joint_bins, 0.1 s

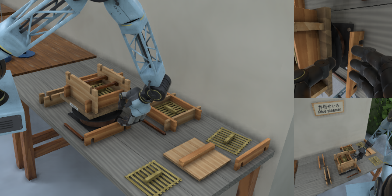R joints 31 46 20 113 30 51 37, 591 29 114, -18 67 -72, 17 -70 -69, 29, tips 0 -28 175, 30 25 178, 0 25 178, -30 25 178. Torso joints 472. Base. Camera 79 -1117 847, 42 78 -46, 89 -44 6

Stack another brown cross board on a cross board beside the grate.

129 129 128 130 128 125 126 50 128 128 128 128 128 128 128 128 128 128 128 128 128 128 128 128
